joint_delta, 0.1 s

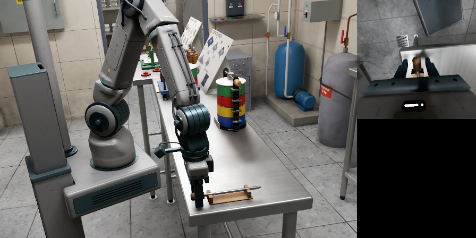R joints 44 21 -32 130 20 33 -70, 174 -352 22, 0 0 -100, 35 94 0, 47. Torso joints 524. Base. Camera -201 -1028 568, 41 83 -38, 88 -47 -7

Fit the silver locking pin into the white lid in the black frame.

R500500500500500500500460 B500500500
